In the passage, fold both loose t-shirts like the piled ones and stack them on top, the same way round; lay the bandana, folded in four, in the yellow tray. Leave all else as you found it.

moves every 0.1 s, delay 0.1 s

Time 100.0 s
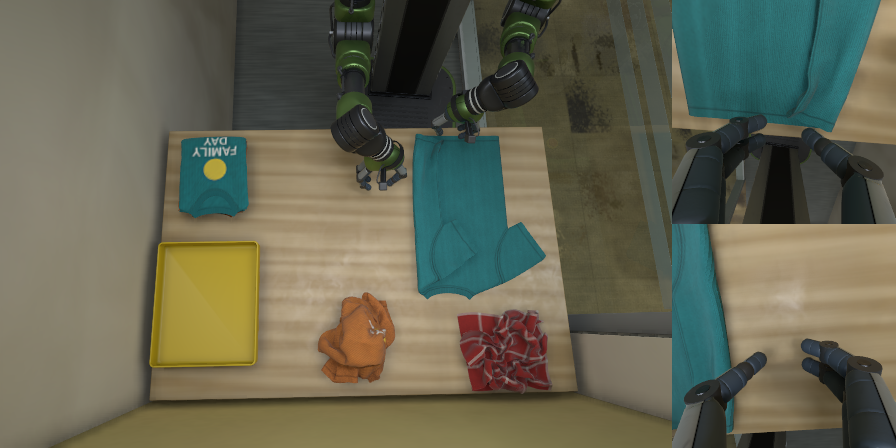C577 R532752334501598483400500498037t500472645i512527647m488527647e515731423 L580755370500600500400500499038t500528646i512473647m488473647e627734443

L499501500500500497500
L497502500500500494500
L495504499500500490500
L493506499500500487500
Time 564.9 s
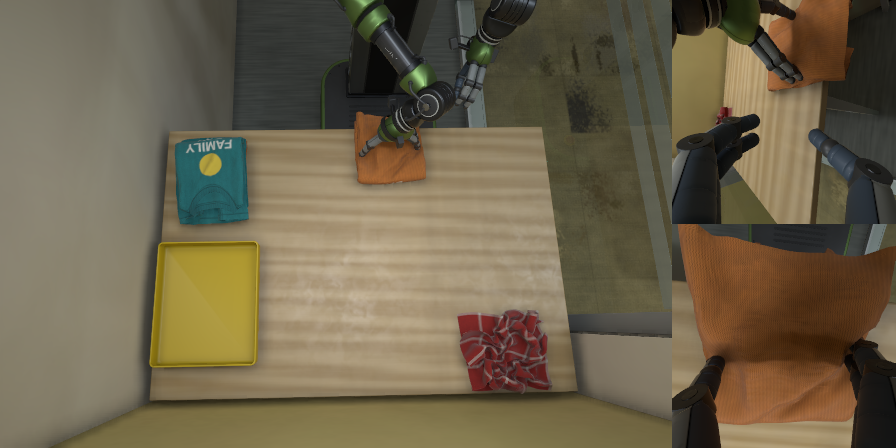C577 R541767363500600500598500520126t500425645i512574646m488574647e507685430 L583745388470561427499576564053t500536645i512466647m488466647e617670497

R499499501
R499493500m500499500
R500485500m500499500
R500478500i500501500
R500477500t500499500 L499502500
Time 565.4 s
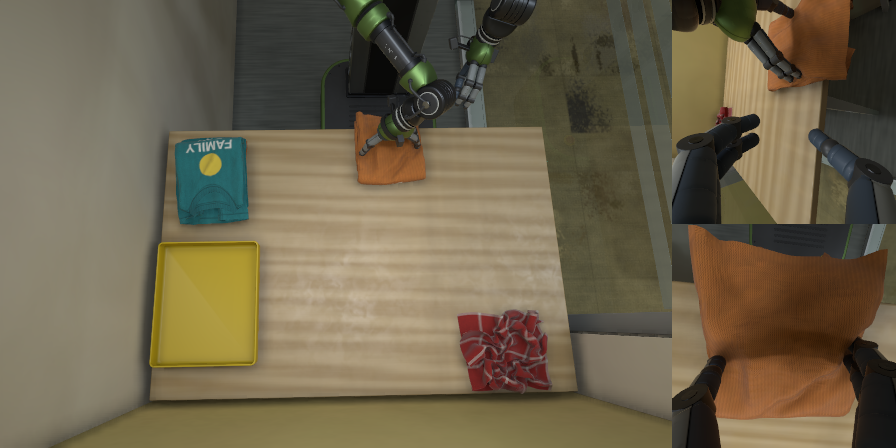C577 R541765363500600500598500520126t500426646i512573646m488573647e506685431 L583745388470561427499576564053t500536645i512466647m488466647e617670497

R499480501500502500500t500501500i500500501
R498484502499505500500i500499500 L499502501
R497487503497508500500i500498500m500498500 Li500499500m500499500
R495488504496512499500t500502501i500498501m500498501 L499502501
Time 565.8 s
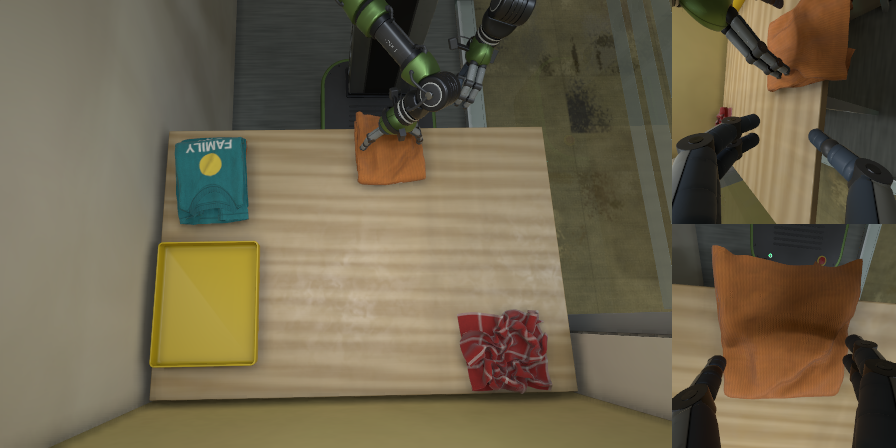C577 R541756364500600499599500517126t500427646i512573647m488573647e504686433 L583745388470561427499576564053t500536645i512466647m488466647e617670497

R494489504495515498500t500501500i500499500m500499500
R492491505495518497500t500503501i500497501m500498501 L498502501
R492492506494519497500t500499499i500500499m500500499 Lt500501500
R492493507494520496500t500501500i500500499m500499500 L498501501
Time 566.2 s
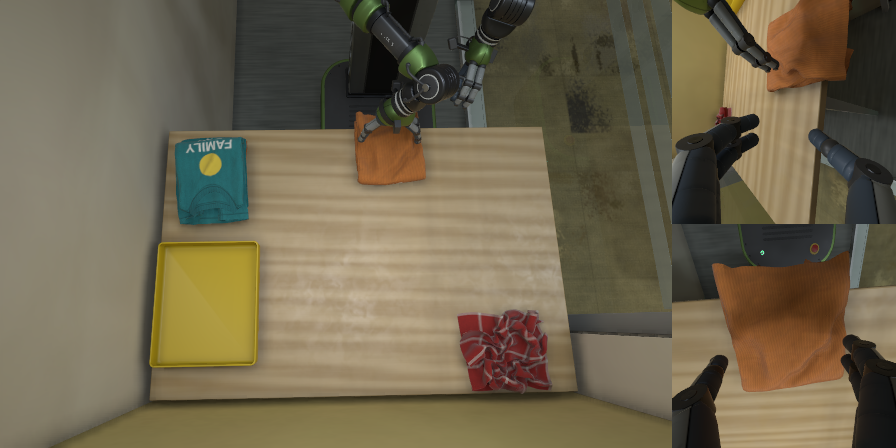C577 R538752365502600493600498498124t500429646i512570647m488571647e501686436 L583746388470561427499577564054t500536645i512465646m488465647e618671497

R491494507494521496500t500509503i500494502m500494502 L498501501
R491495507494521495500t500504500i500496500m500496500 L497502502
R491496507493521494500t500502499i500496500 Li500499500m500499500
R492497508493519494500t500499498i500498499m500499499 L497502502
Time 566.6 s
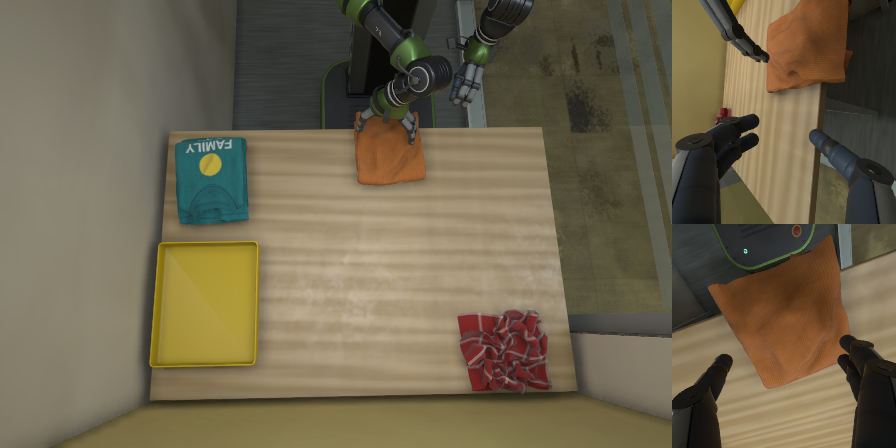C577 R536750367504599485597492476116t500434648i512567648m488567648e499687440 L582746388470561427499577564054t500536645i512465646m488465647e619670497

R492498509494518494500t500502499i500497499m500498499 L497502502
R493498509494516494500t500504499i500496499m500497499 L497503502
R492499510493515493500t500504500i500496500m500497500 L497503502
R492499510493514492500i500499500m500499500 L496503502499500500500
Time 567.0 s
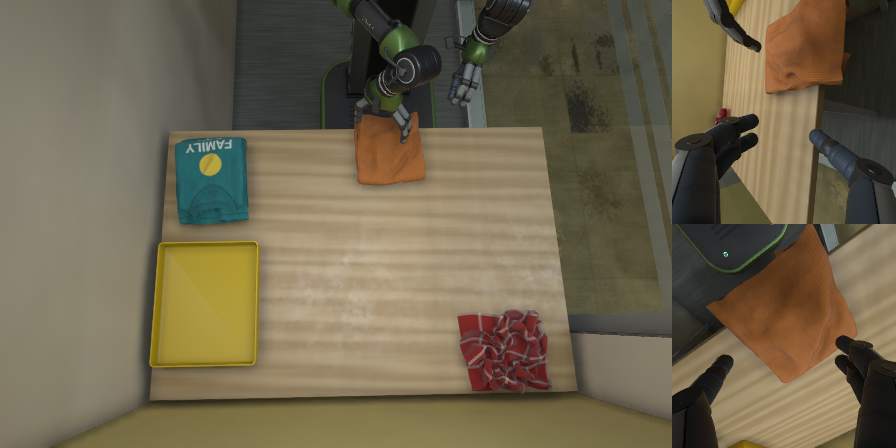C577 R533748370508596474586481454109t500436645i512562647m488563647e493687447 L581746389470561427499576564055t500536645i512464646m488464647e622670496

R492499512493514491500t500507501i500494501m500494501 L495504502t500501500i500499500
R492499513492513491500t500504500i500497500m500496500 L494505503
R492499514492513491500t500504500i500496500m500496500 L494505503499500501500
R492500514492512490500t500502499i500497499m500497499 L493505503498500501500
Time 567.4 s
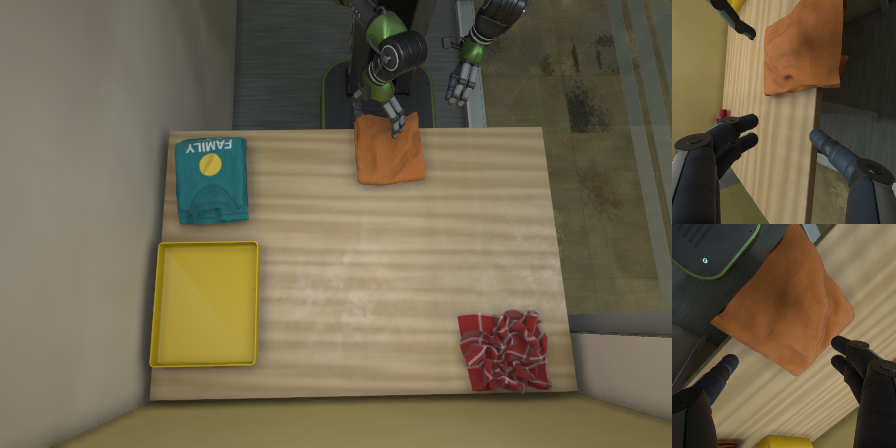C577 R530747373512593465576469443100t500441646i512558647m488559647e489686454 L580747390470561426499577564056t500537645i512464646m488464647e625670495

R492500515492512490500t500503500i500498500m500498500 L493505503
R492501515491512489500t500500499m500500499 L492506503498500500500
R493501515491512489500t500503500i500497500m500498500 L492507503t500501500m500499500
R494501515492511489500t500510501i500491501m500492501 L491507504498500500500
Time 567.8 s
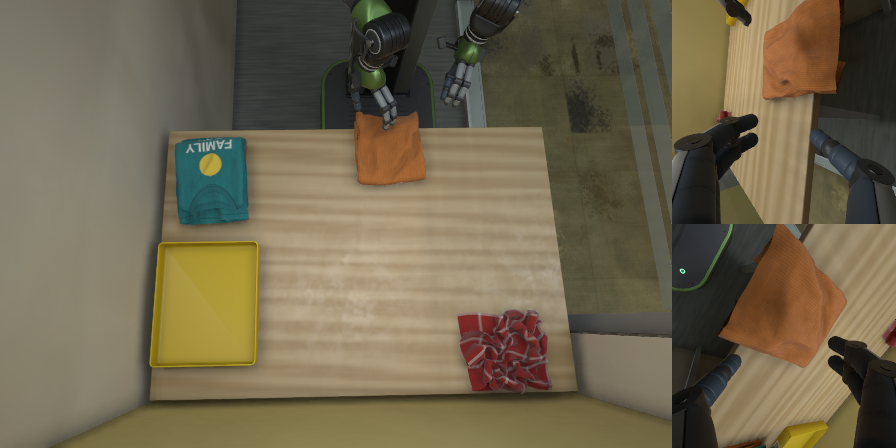C577 R528747378517587453562454436095t500444646i512556647m488556647e482684465 L577749391470559425499578562056t500537645i512464646m488464647e630670493

R495501515492510489500t500505500i500496500m500495500 L491507504i500499500
R496502515492510489500t500503500i500497500m500495500 L491507504498500500500m500499500
R496503516492510490500t500502500i500499500m500499500 L490508503t500501500m500498500
R497505517493509490500t500501500i500500499 L489509504499500500500i500499500
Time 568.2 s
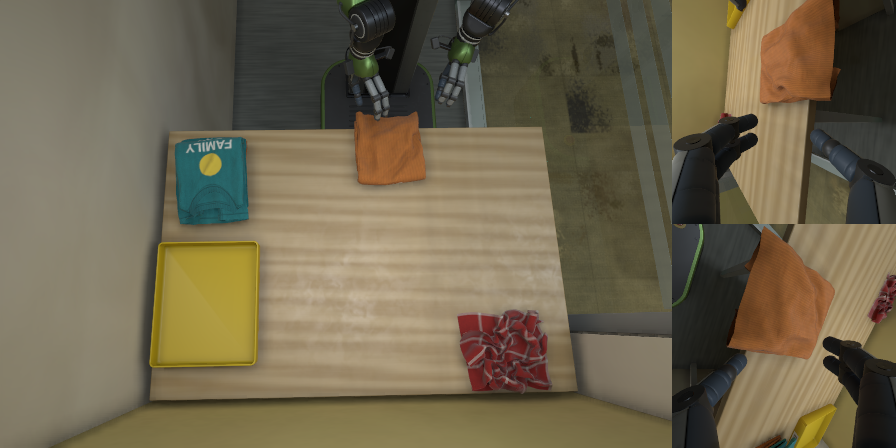C577 R526747383521579442546440435083t500450646i512550647m488551647e475679475 L574751392470557424499580560057t500538645i512463646m488464647e636671488

R497509517493508490500t500503500i500498500m500498500 L488510504499500500500t500502500i500498500
R498513518492508489500t500509500i500493500m500492500 L486512505498500500500t500501500
R498517518492508489500t500504500i500495500m500496500 L484513504t500501500m500499500
R498520517492508490500t500503500i500495500m500496500 L483514504498500500500
